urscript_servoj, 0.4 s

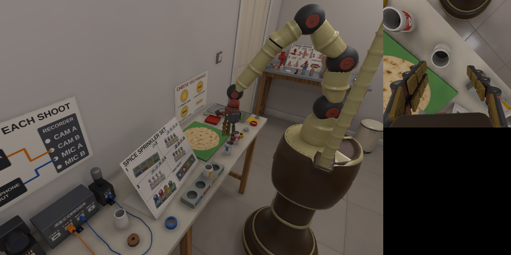R joints -23 6 33 110 2 31 155, 442 180 995, 0 1 -100, -73 68 1, 76. Torso joints 304. Base. Camera 79 1107 1695, 47 -70 -55, -83 -56 1
servoj([-0.4021, 0.0985, 0.5780, 1.9220, 0.0272, 0.5345, 2.7042])
rq_move(108)
set_torso([0.304])
set_base([0.000, 0.000, 0.0000])

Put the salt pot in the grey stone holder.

servoj([-0.3682, 0.0994, 0.5955, 1.9361, 0.0014, 0.4994, 2.8136])
